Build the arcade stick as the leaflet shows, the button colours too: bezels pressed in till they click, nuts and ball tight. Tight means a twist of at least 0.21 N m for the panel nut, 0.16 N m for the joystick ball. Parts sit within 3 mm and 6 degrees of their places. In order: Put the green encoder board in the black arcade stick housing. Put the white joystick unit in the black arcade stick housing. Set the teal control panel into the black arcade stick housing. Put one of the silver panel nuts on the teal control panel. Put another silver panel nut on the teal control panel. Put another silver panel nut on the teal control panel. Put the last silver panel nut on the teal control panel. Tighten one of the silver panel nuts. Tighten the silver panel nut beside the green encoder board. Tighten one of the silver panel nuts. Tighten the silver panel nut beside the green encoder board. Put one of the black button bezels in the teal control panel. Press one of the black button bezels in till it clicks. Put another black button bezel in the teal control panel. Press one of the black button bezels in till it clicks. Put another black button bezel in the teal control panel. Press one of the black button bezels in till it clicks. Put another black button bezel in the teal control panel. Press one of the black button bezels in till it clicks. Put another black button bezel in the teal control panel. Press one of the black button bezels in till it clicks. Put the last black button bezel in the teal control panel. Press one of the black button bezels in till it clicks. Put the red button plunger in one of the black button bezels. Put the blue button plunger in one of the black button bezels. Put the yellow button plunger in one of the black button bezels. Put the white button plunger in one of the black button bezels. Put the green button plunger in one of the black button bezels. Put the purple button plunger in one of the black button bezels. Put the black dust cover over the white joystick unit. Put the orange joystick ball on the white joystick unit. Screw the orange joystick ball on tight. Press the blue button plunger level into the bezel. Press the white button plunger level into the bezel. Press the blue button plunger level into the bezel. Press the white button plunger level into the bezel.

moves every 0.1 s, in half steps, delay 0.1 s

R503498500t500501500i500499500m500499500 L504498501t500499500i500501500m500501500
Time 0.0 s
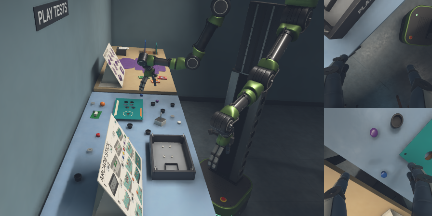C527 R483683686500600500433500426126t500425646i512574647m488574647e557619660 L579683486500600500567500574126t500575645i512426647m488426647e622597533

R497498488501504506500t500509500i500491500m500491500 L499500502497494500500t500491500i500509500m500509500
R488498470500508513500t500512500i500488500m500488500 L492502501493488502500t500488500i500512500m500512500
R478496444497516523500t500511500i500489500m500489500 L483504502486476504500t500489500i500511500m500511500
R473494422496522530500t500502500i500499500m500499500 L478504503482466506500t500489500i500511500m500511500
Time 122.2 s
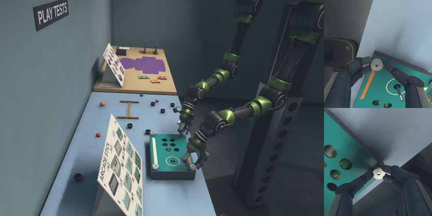C527 R540687540500600500556500583018t500482645i512517646m488517646e607614618 L546687473499600500407499464030t500524645i512477647m488477646e638614520

hold
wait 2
Rm500495499 Lt500499500i500501500m500501500
R502498501500498500500t500505498i500497499m500498499 L502498501500504500500t500495500i500505500m500505500
R502498501500492500500t500499500i500501500m500500499 L502496501500508500500
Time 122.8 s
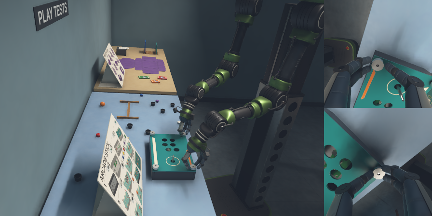C527 R540687540500600500556500583018t500482645i512517646m488517646e607614618 L546687473500600500407499464029t500523645i512477647m488478646e638615520

R502498501500486500500t500498500i500502500m500501500 L502496501500516500500t500495500i500506500m500505500
R503498502500476500500t500497500i500503500m500503500 L500498503500524500500t500495500i500506500m500505500
R503498502500456500500t500497500i500503500m500504500 L500498503500544500500t500501500i500506500m500505500
R503498502500432500500t500497500 L502498504500566500500t500497499i500502499m500501500
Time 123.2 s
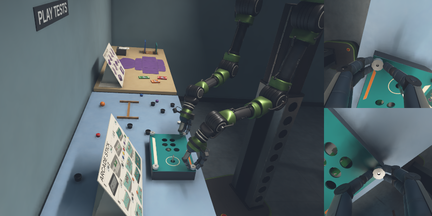C527 R540687540500600500551500586022t500480645i512519646m488519646e606614618 L546686473500600500404500471020t500520646i512482647m488482647e638614520

R502498501500404500500m500501500 L502500504500596500500t500493497i500505497m500504498
R502498501498380499500 L500500503500620500500t500488496i500507497m500505498
R502498501498364499500t500499500i500501500m500500501 L500498503500638500500t500487495i500507497m500506497
R500498500498354499500m500501500 L500498503500646500500
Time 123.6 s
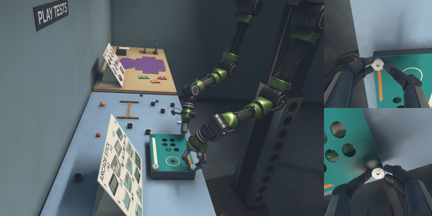C527 R540687540500600501497499600027t500477645i512521646m488521646e600612615 L546687473501600499403501525018t500519645i512484646m488484646e633613514

R503498500498352499500i500501500m500501500 L502498504502648501500t500489496i500508497
R503496502498350499500t500499500i500501500m500501500 L503496502502648501500m500506498
R503496502500350497500 L503496502502650501500
R503496502500350497500 L503496502501650498500
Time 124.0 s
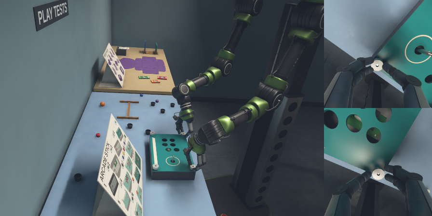C527 R540687540499600500424499565029t500476645i512522646m488522646e589606606 L546687473500600499453501588018t500518645i512483646m488484646e622607506

R502498504501350498500 L503496502501650498500
R503498505501350498500 L502496501501650498500
R503496505503350500500 L503496502501650498500
R503496505503350500500 L503496502498650499500
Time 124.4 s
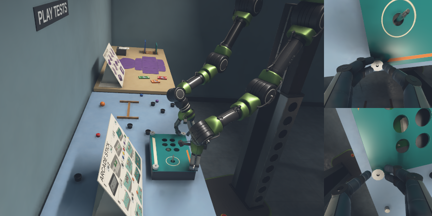C527 R540687540499600499401499487030t500476645i512522646m488522646e580597593 L547687473499600500535501594018t500518645i512483646m488484646e608598500

R502496507503350500500 L503496502498650499500
R502496507504350501500 L502496501497650498500
R502496507503350502500 L500496503497650498500
R502496507503350502500 L500496503497650498500
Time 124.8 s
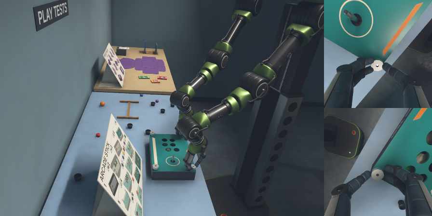C527 R540687540500600498443499418030t500476645i512522646m488522646e582593586 L547687473499600501593501537018t500518645i512483646m488484646e601595503

R501498506503350502500 L500496503496650499500
R499496504502350504500 L500496503497650500500
R499498504502350504500 L500496503497652500500
R499498504500350503500 L500496503497652500500
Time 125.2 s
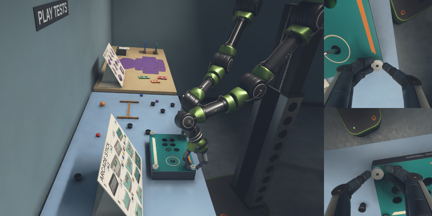C527 R540687540501600499513499401030t500476645i512522646m488522646e589599589 L547687472499600501594501466018t500518645i512483646m488484646e606600509

R501498506500350503500 L500496503494652501500
R499498504500350503500 L502496504496652502500
R499496504499350504500 L502496504496652502500
R499496502498350503500 L502496504496650502500
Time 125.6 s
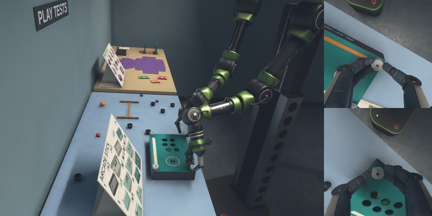C527 R540687540502600501588498452030t500476645i512522646m488522646e601610604 L546687472501600502527502404018t500518645i512484646m488484646e622610518

R500496503498354503500 L502496504496646505500
R499498502495358503500 L502496504496642505500
R500498500495372503500 L500496503496628505500
R498496499495390503500 L500496503496612505500
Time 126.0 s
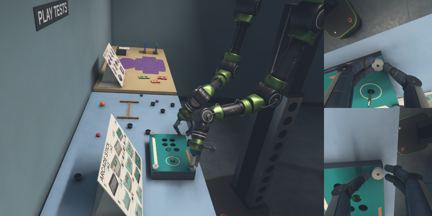C527 R540687540502600502595498532030t500476645i512522646m488522646e606614615 L546687473502600501448502414018t500519645i512485646m488485646e634614520

R498496499495424503500 L499496502496578505500
R499496502496456502500 L500496500499544504500
L500496500499518504500
hold
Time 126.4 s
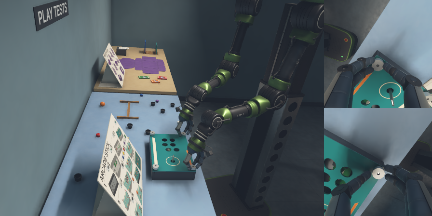C527 R540687540500600500574500568030t500476645i512522646m488522646e607614618 L546687473501600500418500443018t500519645i512484646m488484646e637614520

hold
hold
R502500501500504500500t500504500i500496500m500496500 L502496501500496500500t500493498i500505499m500504499
R502500501500508500500 L502496501500492500500t500498500i500501500m500501500
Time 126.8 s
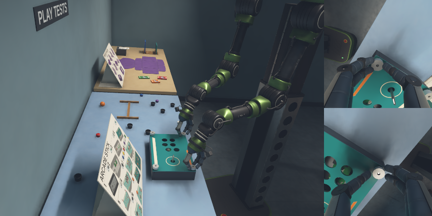C527 R540687540500600500573500568029t500476645i512522646m488522646e607614618 L546687473500600500417500444018t500519645i512484646m488484646e637614520

R502500501500516500500t500504500i500496500m500496500 L502496501500486500500t500501500i500499500m500499500
R502498501500524500500t500504500i500495500m500496500 L502498501500476500500t500503500i500498500m500498500
R502498501502544501500t500504500i500500501m500496500 L503498502500456500500t500504500i500497500m500497500
R502498501502568501500t500499500i500501500m500495500 L503498502500432500500i500497500
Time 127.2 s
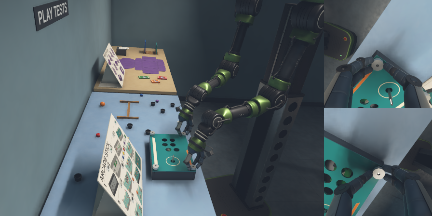C527 R540687540501600500581500559021t500480646i512518647m488518647e607614617 L546687473500600500425500434023t500521645i512481647m488482646e636614521

R502498504500596500500t500503499i500498499m500498499 L503498502500404500500t500502500m500498500
R502500504500620500500t500507497i500494498m500496498 L502498501500380500500i500497500m500497500
R499500504499636502500i500495498m500497498 L500498500500364500500
R499498502500646503500i500496499m500496499 L500498500497356500500
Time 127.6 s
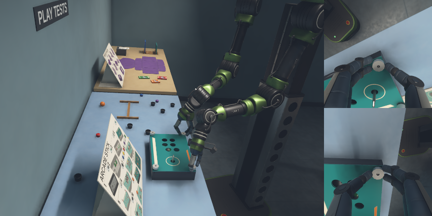C527 R540687540501600500600499503019t500480645i512516646m488517646e605612611 L547687473500600501475501403028t500524645i512478647m488479646e630613520

R500498503502648501500t500508498i500496499m500496499 L500496500498352499500
R502496501502650501500t500508497i500495498m500494498 L502496501498350499500
R503496502502650501500t500509497i500494498 L503496502500350497500m500499500
R503498502503650500500t500509497i500493498m500493498 L503496502500350497500
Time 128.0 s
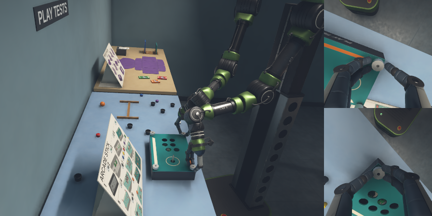C527 R540687540500600499569499428018t500481645i512516646m488517646e598606598 L546687473499600500555501416029t500523645i512478647m488478646e616607516

R503496502503650500500 L503496502501350498500t500501500
R503496502501650498500 L505496504501350498500
R503496502501650498500 L505496504503350500500
R503496502500650497500 L505496504504350498500
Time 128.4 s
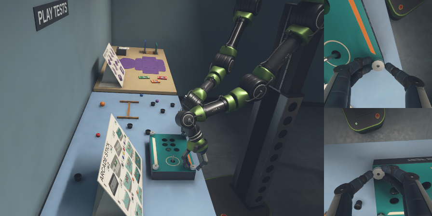C527 R540687540499600500503500400018t500482645i512516646m488516646e589599589 L546687473499600499597501475030t500524645i512478647m488477647e606600510

R503496502500650497500 L503496505503350500500
R503496502498650499500 L503496505504350501500
R504496501498650499500 L502496507504350501500
R503496500498650499500 L502494507503350502500
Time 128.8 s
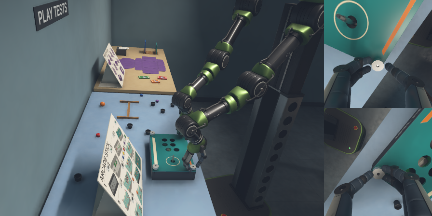C527 R540687540499600501421499439018t500482645i512516646m488516646e580593588 L547687473500600498577501563030t500524645i512478647m488477647e603595501

R503498500497650498500 L502494507503350502500
R503498500496650499500 L501496506503350502500
R502496501496652499500 L499496504503350502500
R503496500496652499500 L499498504502350504500
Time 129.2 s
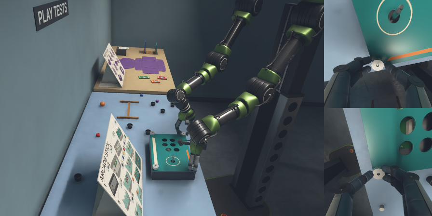C527 R541687540499600502402499518018t500482645i512516646m488516646e583601599 L547687473501600498505502600030t500524645i512478647m488477647e614602502

R500498500496652499500 L499498504502348504500
R500498500494652501500 L500498503502348504500
R500496500496652502500 L500496503501348506500
R500496500496650502500 L500496503499350504500
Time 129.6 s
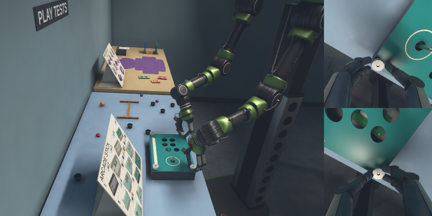C527 R540687540500600502448498585018t500481645i512516646m488516646e594610610 L547687473502600500428502570030t500524645i512478647m488477647e627610509

R500496500496646502500 L498496503499354504500
R499498502496642502500 L496496502499360504500
R500496500495628503500 L496496502498372506500
R500496500495612503500 L496496502496390505500
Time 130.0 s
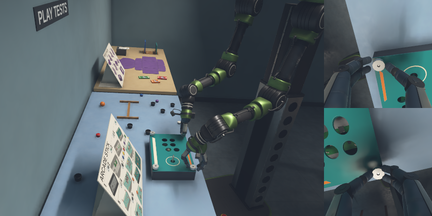C527 R540687540501600502516498599018t500481645i512516646m488516646e602613616 L547687473502600501400502506030t500524645i512478647m488477647e634613516

R500496500496578505500 L496494502496422505500
R500496500496544505500
R500496500498518503500
hold
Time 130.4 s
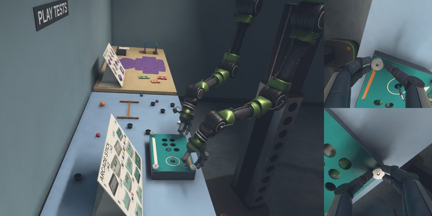C527 R540687540500600500556500583018t500481645i512516646m488516646e606614618 L546687473500600500407500464030t500524645i512478647m488477647e637614520

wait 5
R502494501
hold
hold
R502496501500498500500t500508497m500495498 L503498502500502500500t500499500i500502500m500501500
R502496501500492500500t500504499i500497499m500498499 L503498502500506500500t500495500i500505500m500505500
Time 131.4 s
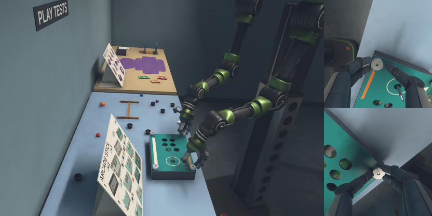C527 R540687540500600500556500583018t500482645i512516646m488516646e607614618 L546687473500600500407500464030t500524645i512478647m488477647e637614520

R502496501500486500500t500499500i500501500m500501500 L503500502500514500500
R502496501500476500500t500498500i500502500m500502500 L502500501500524500500t500495500i500505500m500505500
R502496501500456500500t500497500i500503500m500503500 L502498501500544500500t500498500i500505500m500505500
R502498501500432500500t500496500i500503500m500503500 L503498502500568500500t500501500i500501500m500505500
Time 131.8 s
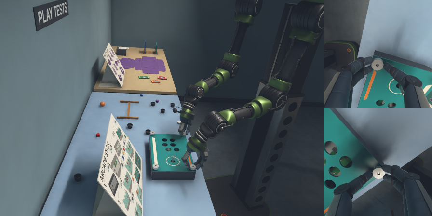C527 R540687540500600500549500587022t500480645i512518647m488518647e606614618 L546687473500600500404500473022t500520646i512481647m488482647e637614519

R502498501500404500500t500497500 L503498502500596500500m500502500
R502500501500380500500t500499500i500502500m500503500 L500498503500620500500t500494498i500504498m500501499
R502498501498364499500i500502500 L499498502502636501500t500490497i500507498m500504498
R503498500498354499500t500499500i500502500 L499498502502646501500t500487496i500509497m500506497
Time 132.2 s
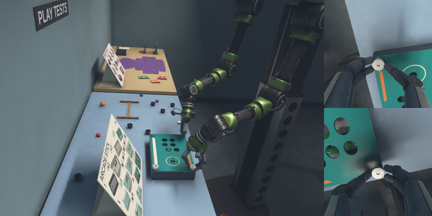C527 R540687540499600501487498599028t500477645i512521647m488522647e600612615 L547687473501600499406501535019t500520645i512483647m488485646e633613514

R503498500497352498500 L500498503502648501500i500509497m500507497
R504498501498350499500 L502496501502650501500i500510497
R503496502500350497500 L502496501502650501500
R505496504501350498500 L502496501502650501500t500491497
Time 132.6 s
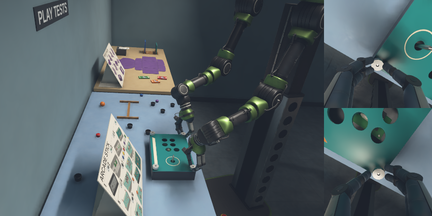C527 R540687540498600500418499557030t500476645i512523647m488523647e589606606 L547687473500600499463501593018t500519645i512483647m488485646e621607505

R503496505501350498500 L500496503501650498500
R503498505502350497500 L500496503500650497500
R502498507504350498500 L502496504500650497500
R502498507503350500500 L502496504498650499500
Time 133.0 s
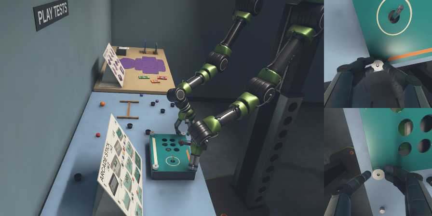C527 R540687540499600499403499477030t500476645i512523647m488523647e580597593 L547687473499600500544501590017t500519645i512483647m488485646e608598500

R502496507503350500500 L502496504498650499500
R502496507503350500500 L502496504498650499500
R502496507503350502500 L502496504497650498500
R502496507503350502500 L502496504497650498500
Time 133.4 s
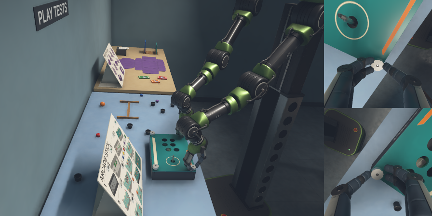C527 R540687540501600498452499412030t500476645i512523647m488523647e581593586 L547687473499600501596501527017t500519645i512483647m488485646e601594503

R501498508502350504500 L502496504496652499500
R499496507502350504500 L502496504496652499500
R501498506502350504500 L502496504496652499500
R499498504500350503500 L502496504496652499500
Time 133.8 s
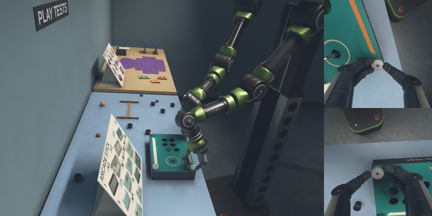C527 R540687540501600499523499403030t500476645i512523647m488523647e589599589 L547687472499600501590501456017t500519645i512484647m488485646e606600509

R499498504500350503500 L503496502496652499500
R500498503500350503500 L502496504496652502500
R500498503499350504500 L502496504496652502500
R500496503499350504500 L502496504496650502500
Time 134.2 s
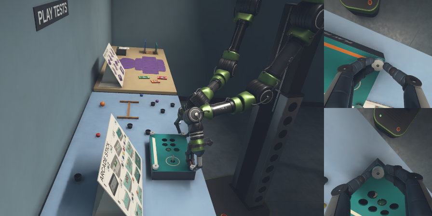C527 R540687540502600500588498452030t500476645i512523647m488523647e599608601 L546687473500600502527502404018t500519645i512484646m488485646e619608516

R500496503498354503500 L503496502496646502500
R499496502496358505500 L502496501496642505500
R500498500495372503500 L502496501496628505500
R500498500495390503500 L502496501496610505500t500488496i500507497m500505499
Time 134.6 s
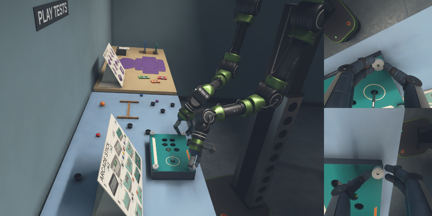C527 R540687540501600502592498540030t500476645i512523647m488523647e606614615 L546687473502600501441502419018t500520645i512485646m488486645e634614520

R498496499495422503500 L500496500496578505500
hold
L500496500499518504500
hold
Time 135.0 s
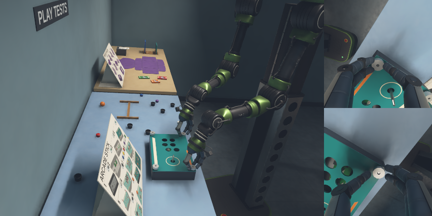C527 R540686540500600500573500568030t500476645i512523647m488523647e607614618 L546687473500600500417500444017t500519645i512484646m488485646e637614520

hold
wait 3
R503500502
R505502504
hold
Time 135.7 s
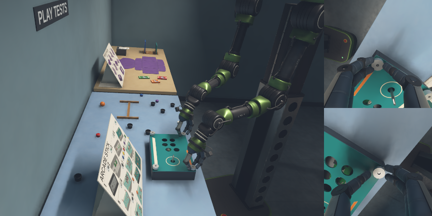C527 R540687540500600500573501568030t500476645i512523647m488523647e607614618 L546687473500600500417500444017t500519645i512483646m488485646e637614521

hold
hold
R502498501500502500500t500501500i500498500m500498500 L502496501500498500500t500491497
R502498501500506500500t500504500i500495500m500495500 L502496501500494500500t500496499i500504499m500503499
R502498501500514500500 L503496500500486500500t500501500i500499500m500499500
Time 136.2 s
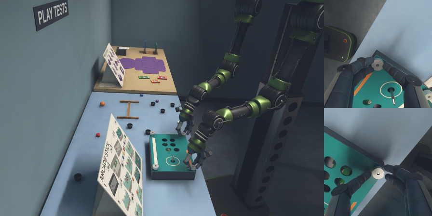C527 R540687540500600500574500567028t500477645i512521647m488521647e607614618 L546687473500600500418500443018t500519645i512483647m488485646e637614520

R502498501500524500500t500504500i500495500m500495500 L503496500500476500500t500502500i500498500m500498500
R500498503500544500500t500504500i500495500m500495500 L503498500500456500500t500503500i500497500m500497500
R500500503500568500500t500499500i500499500m500495500 L503498502500432500500t500504500i500496500m500496500
R500500503500598500500i500501500m500495500 L503500502500404500500
